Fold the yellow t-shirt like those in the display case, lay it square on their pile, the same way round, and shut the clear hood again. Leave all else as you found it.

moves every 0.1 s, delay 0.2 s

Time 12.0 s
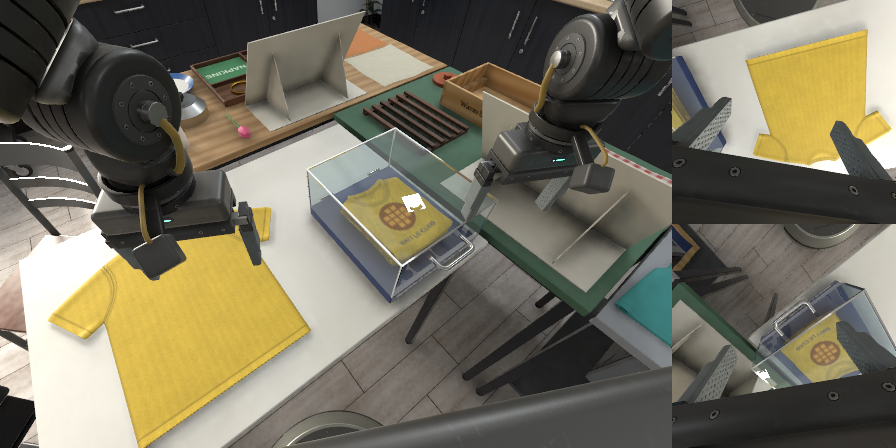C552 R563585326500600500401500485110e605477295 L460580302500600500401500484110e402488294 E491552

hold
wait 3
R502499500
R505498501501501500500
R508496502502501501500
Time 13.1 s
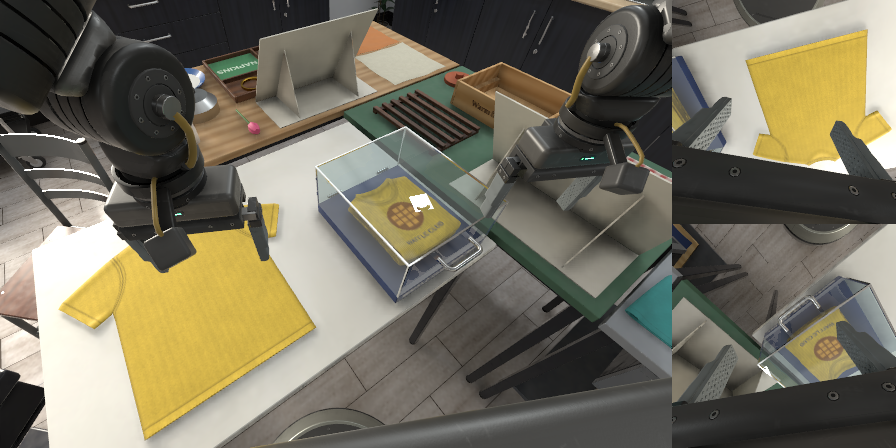C552 R569583326499600502401499488110e609478290 L461580302500600500401500486110e403488296 E492552

R523492502504502502500e520503477
R525492501504502502500e521504474
R527492499504502503500e523506472
R528494497505502503500e526509470
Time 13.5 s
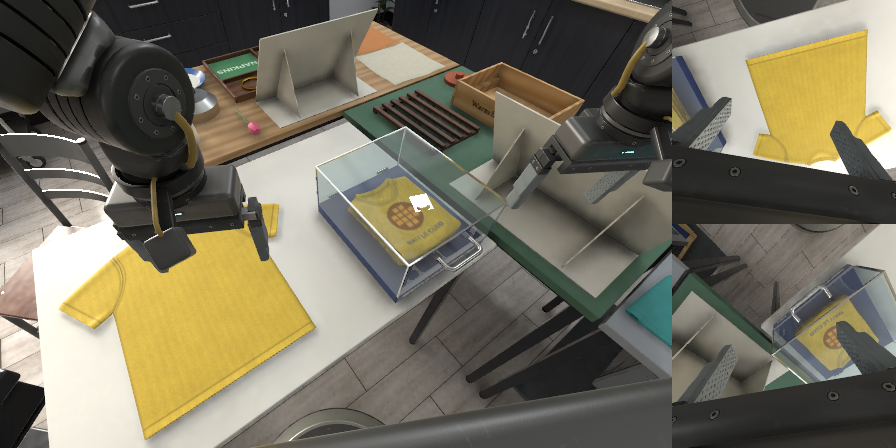C552 R577580327497600508401498490110e616478281 L461580302500600500401500486110e403488296 E492552

R528496496505501504500e527513469
R527498495505501505500e528518468
R525500494504500505500
R522504493504499505500
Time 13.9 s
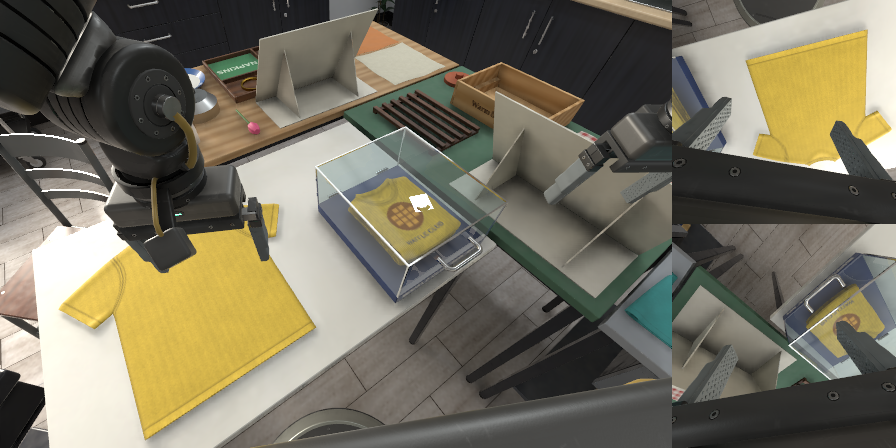C552 R590578326491598515401492492110e627482269 L461580302500600500401500486110e403488296 E492552

R519508492504498506500
R516511492504497507500
R511513493504495508500
R505516494504493508500e525541482
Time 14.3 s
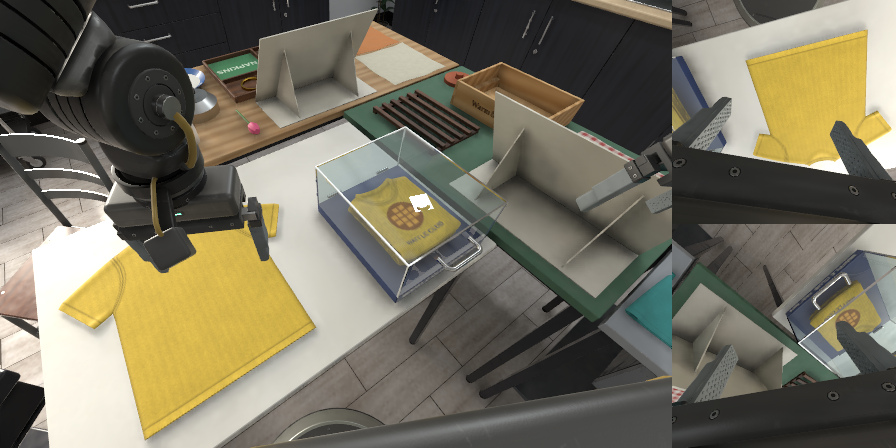C552 R599580323481596521402483489110e639493256 L461580302500600500401500486110e403488296 E492552

R499519495505491508500e523546487
R493521497505490508500e520547493
R488521499504488508500e517546500
R482520501505485507500e514547507
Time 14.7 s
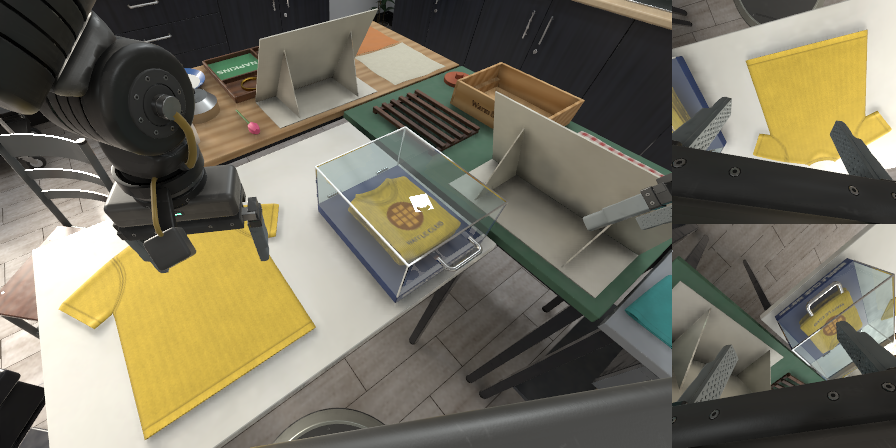C552 R600587321467591525407473477110e649510248 L461580302500600500401500486110e403488296 E492552

R477520503505483507500e511545513
R473518504506482506500e507542518
R469516505506481505500e505540524
R467514505507479503500e501536530
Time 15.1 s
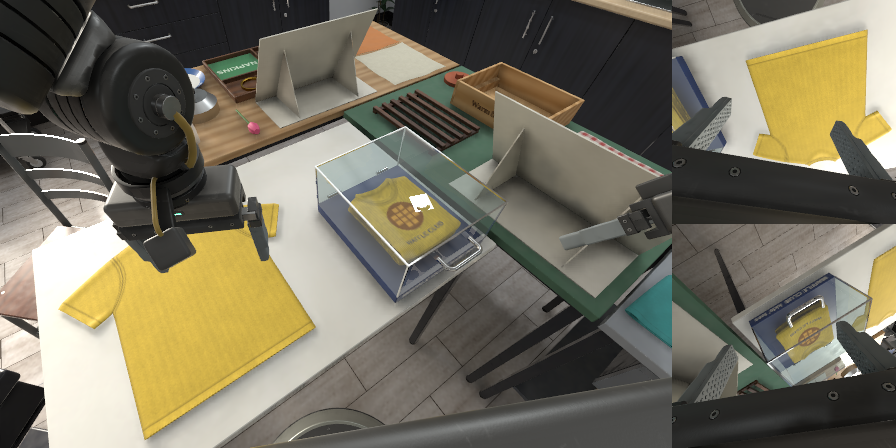C552 R592595321452585522418465455110e655529250 L461580302500600500401500486110e403488296 E492552

R465511506508477502500e497529535
R465509506508476501500e494524538
R466506505508476500500e492517539 Le500499500
R468504505509476498500e490511540
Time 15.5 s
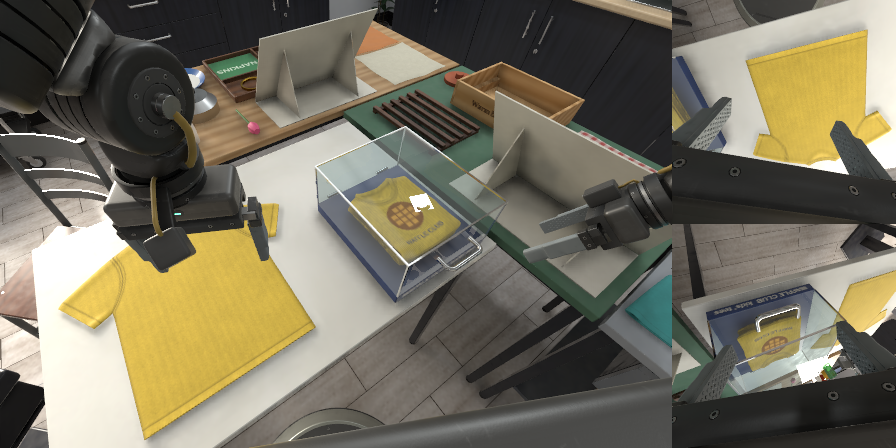C552 R578601324443581514438469428110e656544262 L461580302500600500401500486110e403488296 E492552

R470501505510475496500e486502541
R473501504509475495500e484496541
R477499504509476494500e483490539
R482498504510477493500e483485534
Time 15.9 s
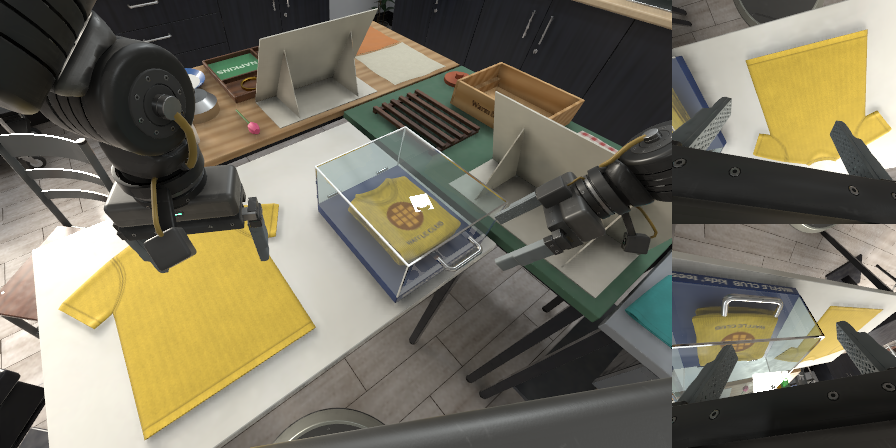C552 R565603326442582504468481407110e652549279 L461580302500600500401500486110e403488296 E492552

R487497504510478492500e481482531
R492497505509479491500e482477528
R495496505509480490500e482474525
R498495506509482489500e481472522
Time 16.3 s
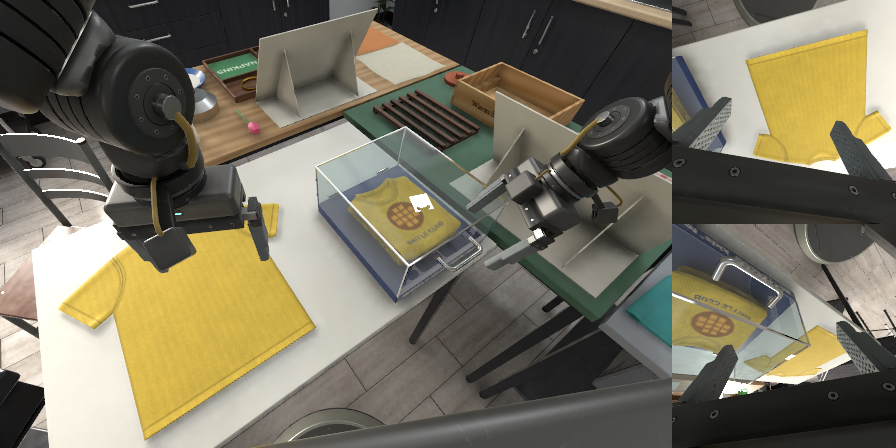C552 R558602327452587497499496400110e645544294 L461580302500600500401500486110e403488295 E492552

R501494506508483489500e482471518
R504493507508484489500e482469514
R506492507507486489500e483471511
R508491507506488489500e484472509
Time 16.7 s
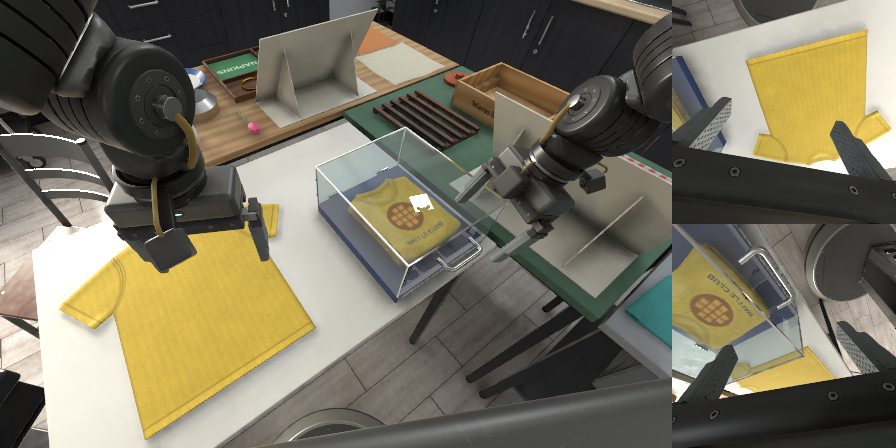C552 R558600330466594497526507404110e637532304 L461580302500600500401500486110e403488296 E492552

R509491506506489490500e486474505
R510491506505490490500e488475503
R510492506504492491500e488478502
R509492506504494492500e489480501
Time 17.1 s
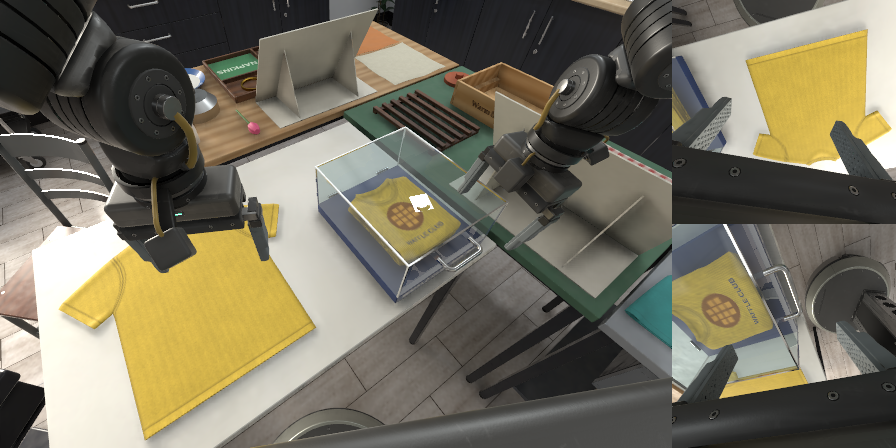C552 R561596333481598502544510411110e631521307 L461580302500600500401500486110e403488296 E492552

R508492505504495493500e491482500
R507493504503495494500e492486500
R506495503502496496500e494489499
R504497502501498497500
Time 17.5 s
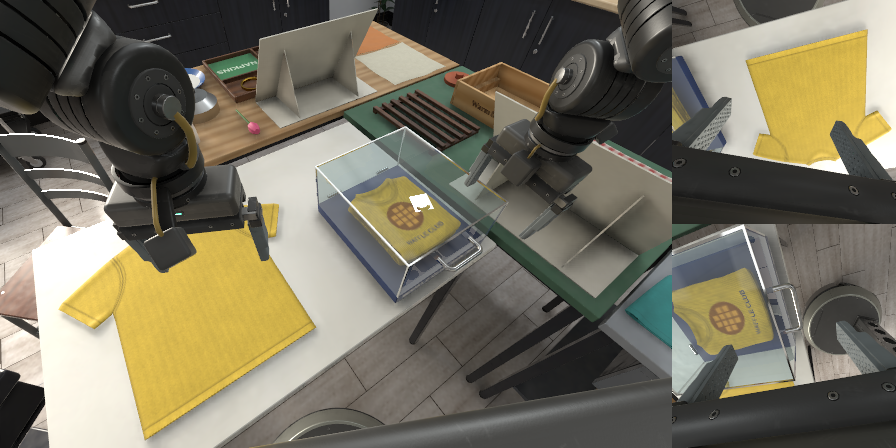C552 R565593335490599505552510415110e626512307 L461580302500600500401500486110e403488296 E492552

R502498501
hold
hold
R500500500500500500494
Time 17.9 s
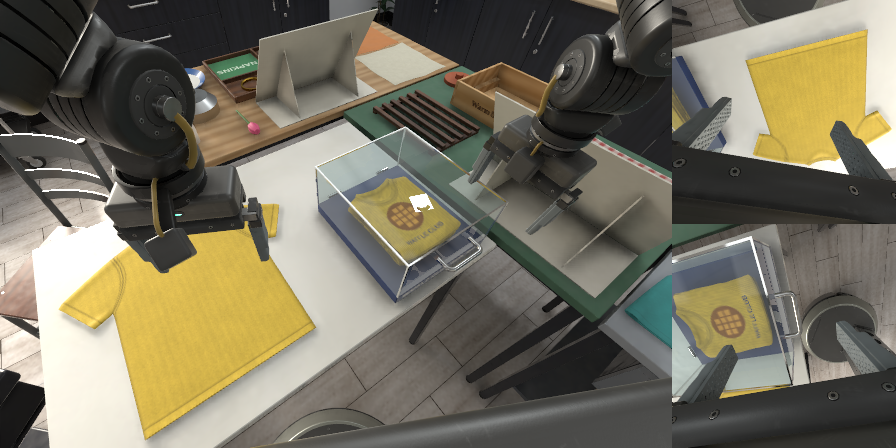C552 R566592336495600507556509417110e624509307 L461580302500600500401500486110e403488296 E492552

R500503499501500500500
R499507497502500501480
R499511495502500501500
R499515494502500502482
R498519493503500502500
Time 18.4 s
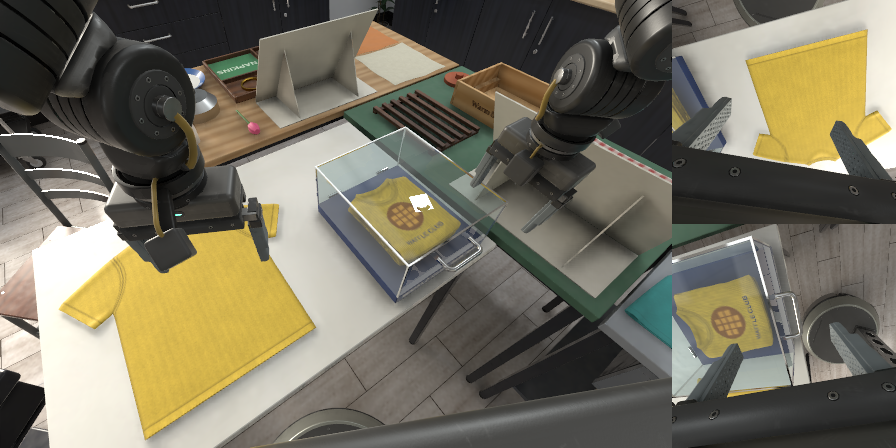C552 R566593336494600508556510417090e625510307 L461580302500600500401500486110e403488296 E492552

R498521493504500502478
R498522492504500503500
R498522492504500503477
R499522492504500503500
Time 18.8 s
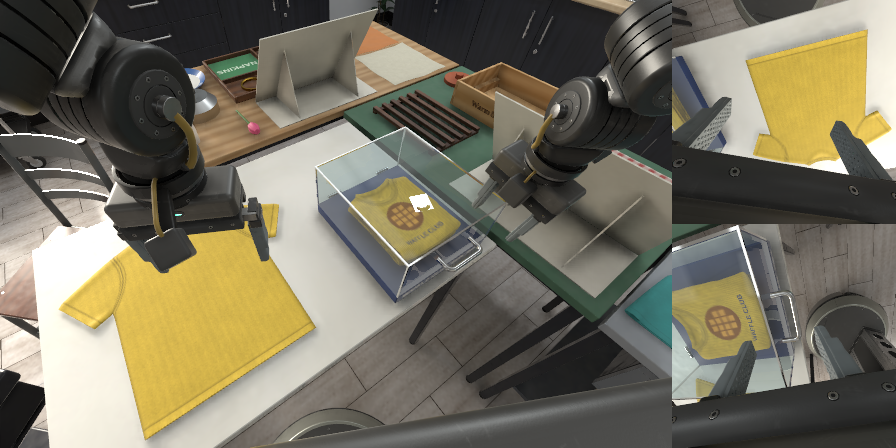C552 R566601333492599513555515418058e627515308 L461580302500600500401500486110e403488296 E492552

R498522493504499503487e504514501
R498522495503499502500
R498522497502500501500
R498523500
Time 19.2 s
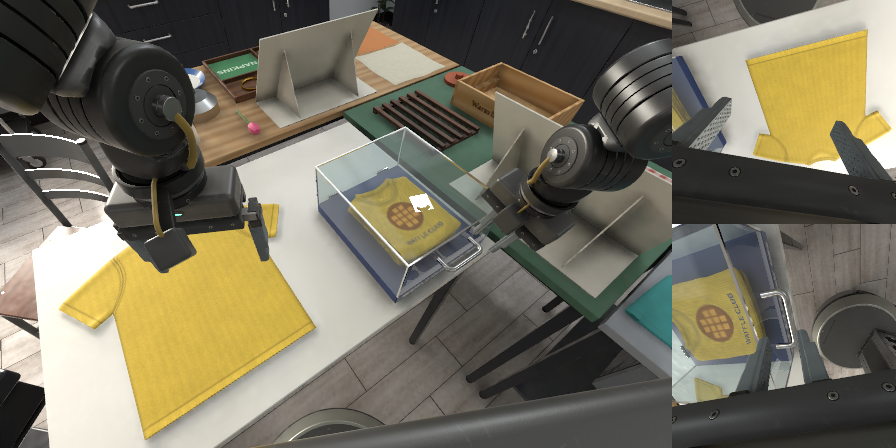C552 R565610330488598518555522419027e630522309 L461580302500600500401500486110e403488296 E492552

R497524502
R498523503
R498522504
R498521503
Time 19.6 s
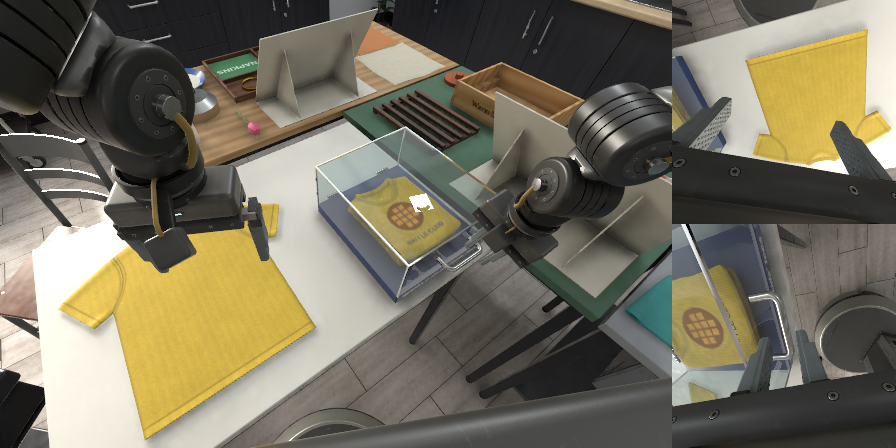C552 R564619330487597520555524420027e629528312 L461580302500600500401500486110e403488296 E492552

R498518503501500500500
R498513502
R499509502
R500505501
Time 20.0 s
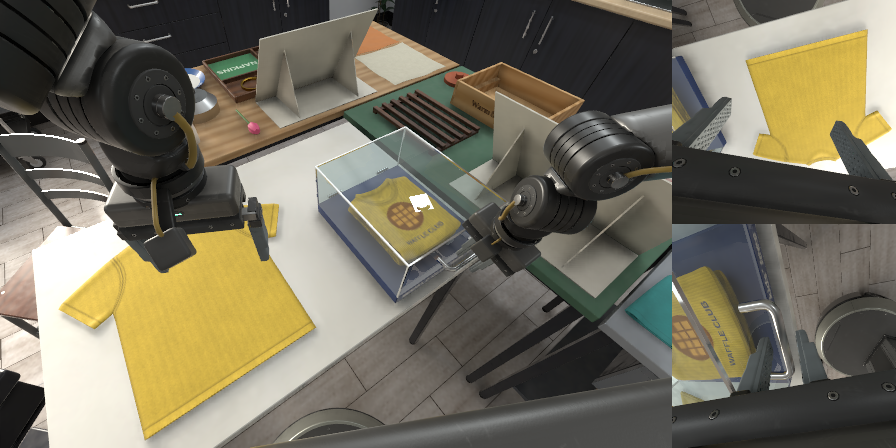C552 R563629331487597520555524420027e627535315 L461580302500600500401500486110e403488296 E492552

hold
hold
R499500499500500500494
hold
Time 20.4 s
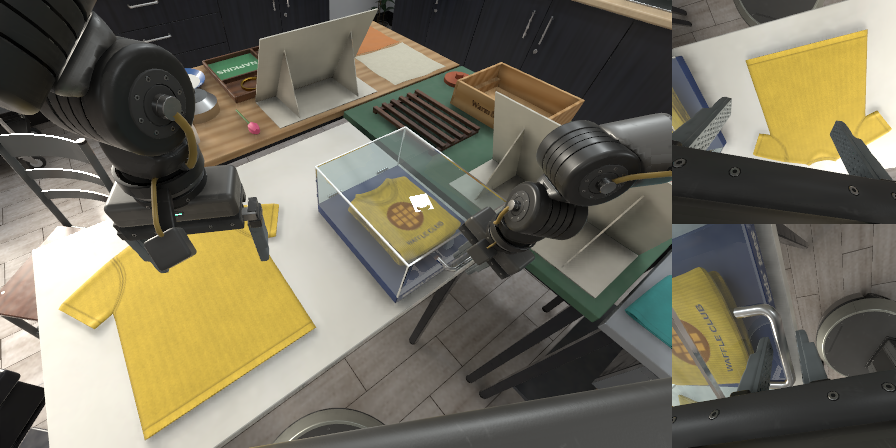C552 R563631332487597520555524420027e627537316 L461580302500600500401500486110e403488296 E492552

hold
R500499500500500500494
hold
R500500500500500500495
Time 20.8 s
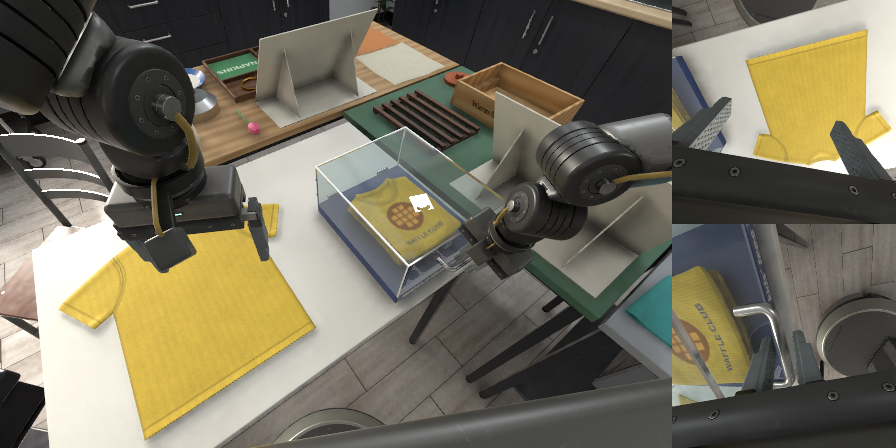C552 R563631332487597520555524420021e627537316 L461580302500600500401500486110e403488296 E492552

hold
R500500500500500500497
hold
R501500499500500500497
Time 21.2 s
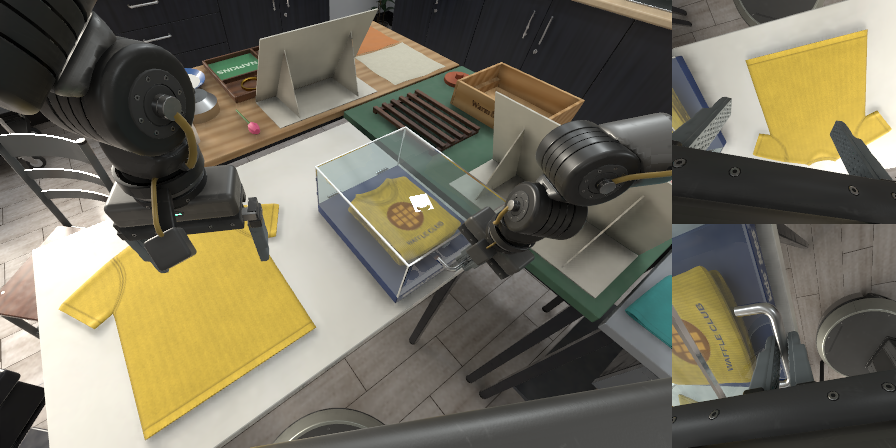C552 R563631332487597520555524420010e627537316 L461580302500600500401500486110e403488296 E492552

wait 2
R500496500
R499491501499501501500
R498484502e501486497
R498478504
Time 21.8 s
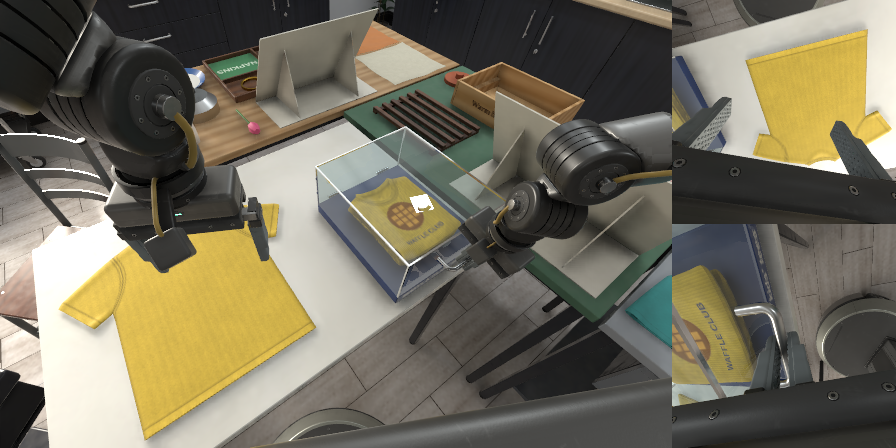C552 R563631332487597520555524420010e627537315 L461580302500600500401500486110e403488295 E492552

R497474505
R496472507
R495471508
R494471509
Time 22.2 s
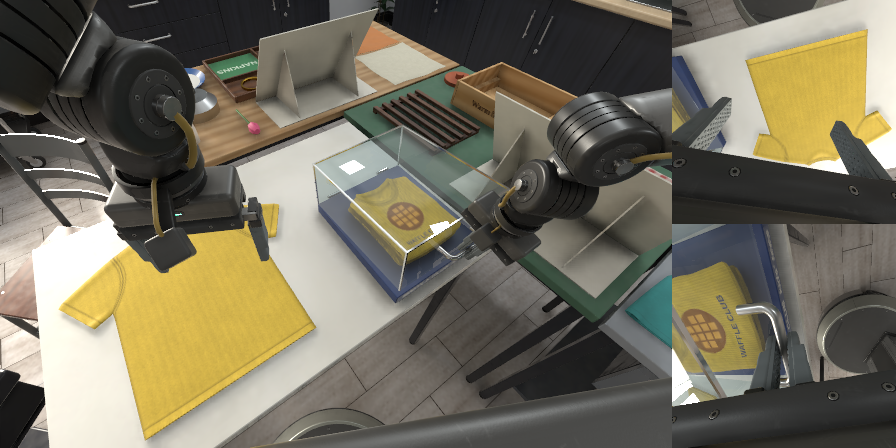C552 R561622334486597519555524420010e627531314 L461580302500600500401500486110e403488295 E492552

R494472510
R493472511e493479498
R493472512e492478498
R492473513
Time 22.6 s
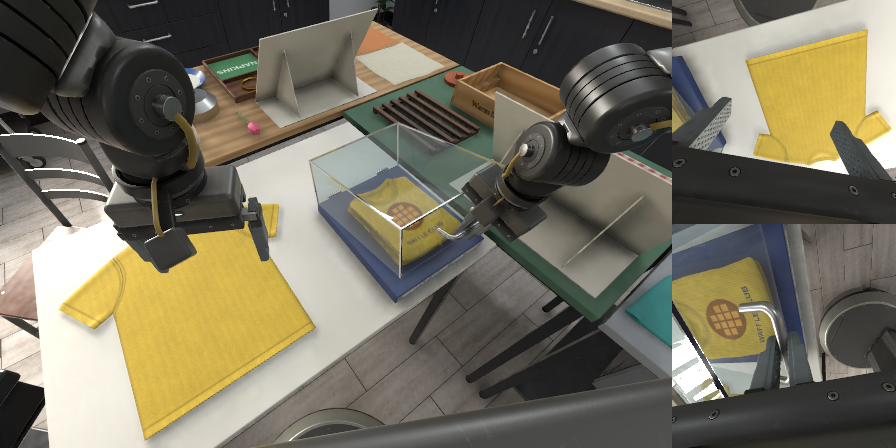C552 R559611337486597519555523420010e625523314 L461580302500600500401500486110e403488295 E492552

R492474514
R491474515
R491476515
R490476516
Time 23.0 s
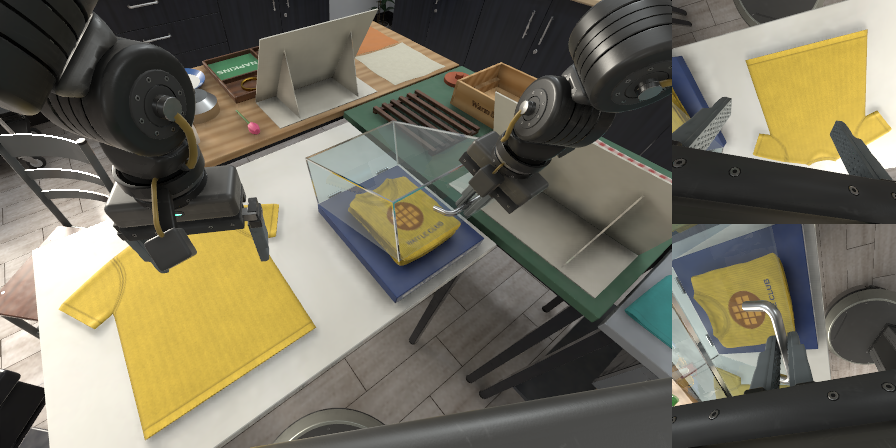C552 R555600342486597519555523420010e622515313 L461580302500600500401500486110e403488296 E492552

R489477517
R488477519
R488479519
R488479520
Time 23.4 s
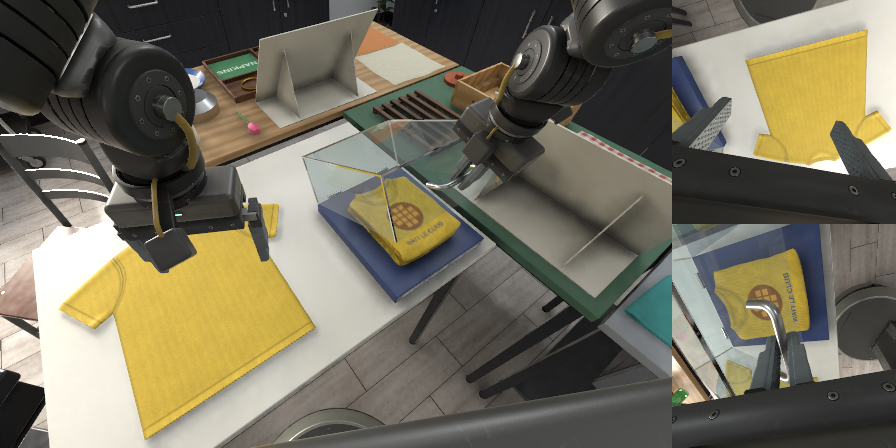C552 R551590349486597519555523420010e617510314 L461580302500600500401500486110e403488296 E492552

R487480521e483486503
R487482521
R488484520
R489487518
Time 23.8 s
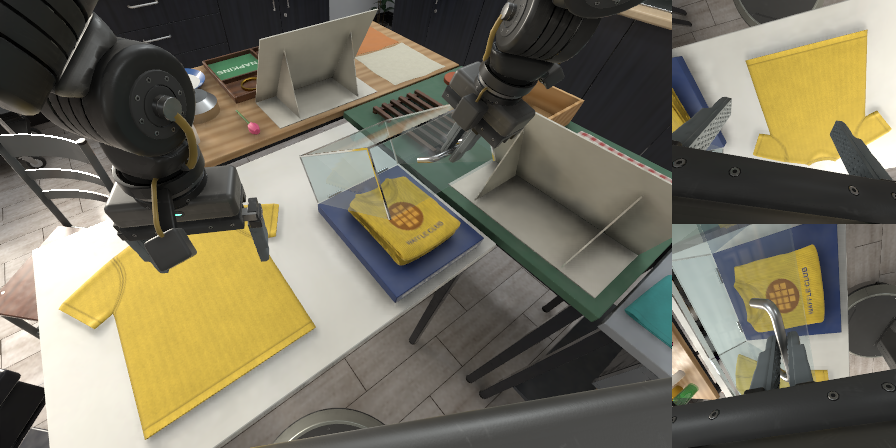C552 R546581356486597519555523420010e611504316 L461580302500600500401500486110e403488296 E492552

R491491515
R494494511
R497498507
hold
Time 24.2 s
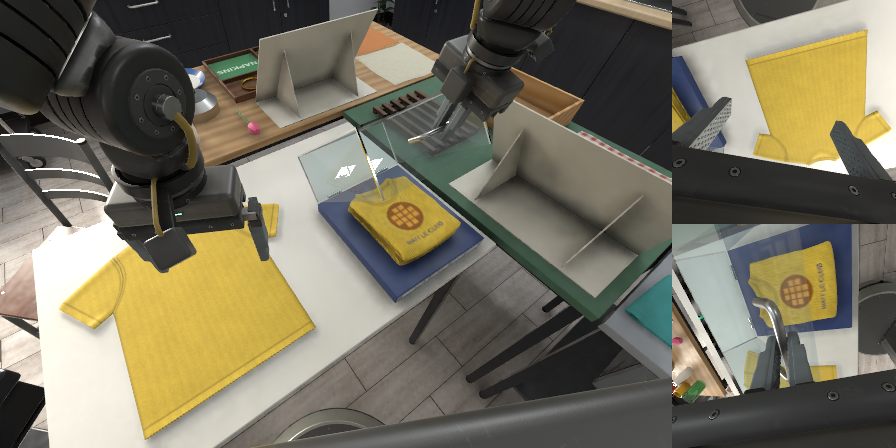C552 R543576361486597519555523420010e605501317 L461580302500600500401500486110e403488296 E492552

hold
hold
R498500505
R495497509502501501500
R492494513
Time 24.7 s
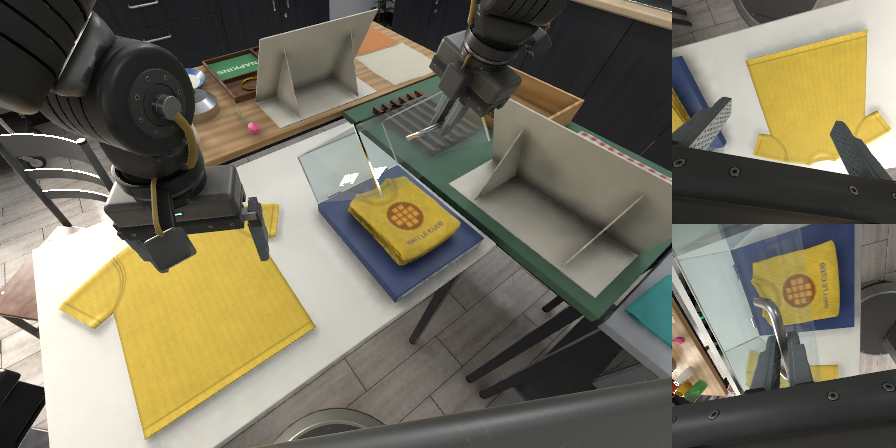C552 R542575363486597519554524420010e604500318 L461580302500600500401500486110e403488296 E492552

R490492516503500502500
R488490520504501502500
R486489523504501502500
R485490524504501502500
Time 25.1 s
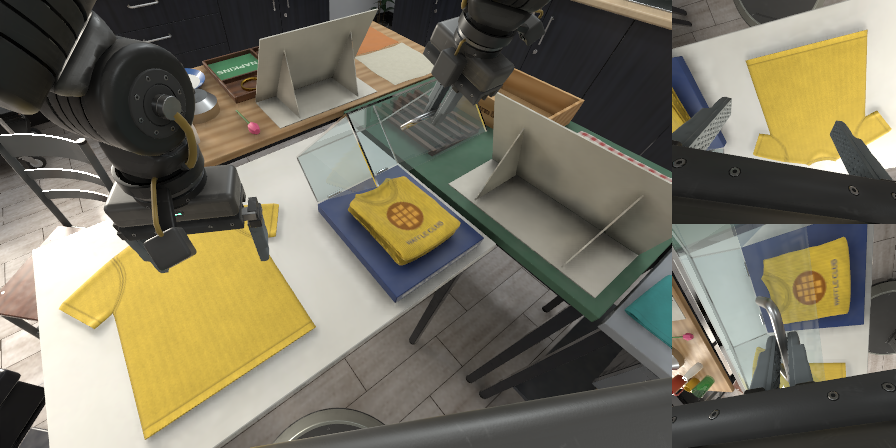C552 R539572367484596521554526420010e601499318 L461580302500600500401500486110e403488296 E492552

R485490524504501503500
R485491524505501503500e486497504
R485492524505500503500
R485493524504500502500
